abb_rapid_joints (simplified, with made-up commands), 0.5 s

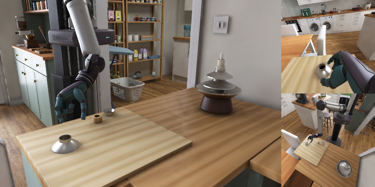R joints 46 71 15 94 51 -53 30, 491 -407 89, 58 -33 -74, -50 -87 0, 33, tips 15 13 125, 15 80 125, 6 44 74, -10 40 66, -22 39 60. Torso joints 862. Camera 1086 -808 393, -59 75 -31, 79 62 0
MoveAbsJ [45.7,71.1,15.2,94.2,51.5,-52.7,30.1], v10, fine, tool0;
g_MoveTo 33.4;
Set_thumb [15.4,13.2,124.6];
Set_index [15.4,79.7,125.4];
Set_middle [6.3,43.5,74.5];
Set_ring [-9.7,40.1,66.3];
Set_little [-21.5,39.1,59.9];
Set_torso [862.4];

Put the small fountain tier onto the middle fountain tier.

MoveAbsJ [47.3,74.0,14.2,90.0,52.0,-52.3,30.6], v80, fine, tool0;
g_MoveTo 33.3;
Set_thumb [15.4,13.9,124.7];
Set_index [15.4,79.9,125.5];
Set_middle [6.4,43.4,73.8];
Set_little [-21.5,38.8,59.4];
